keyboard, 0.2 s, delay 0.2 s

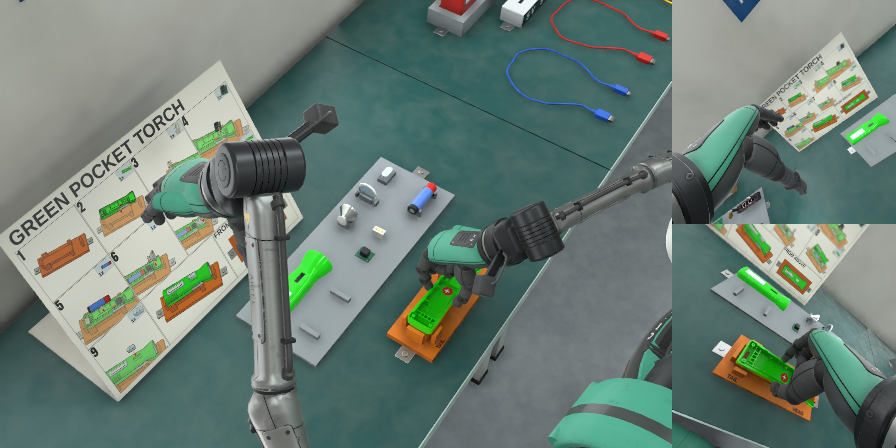R 165 1111 750, -4 100 -5, -82 0 57, 22, tips 15 20 124, 15 69 125, 7 45 63, -10 43 56, -22 42 51. L -131 783 606, 0 100 0, 75 0 -66, 96, tips 15 12 123, 21 -106 124, 4 -106 125, -12 -107 122, -28 -104 102. Camera 1157, 0 79 62, 100 -1 0

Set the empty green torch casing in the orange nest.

R> i1 x15
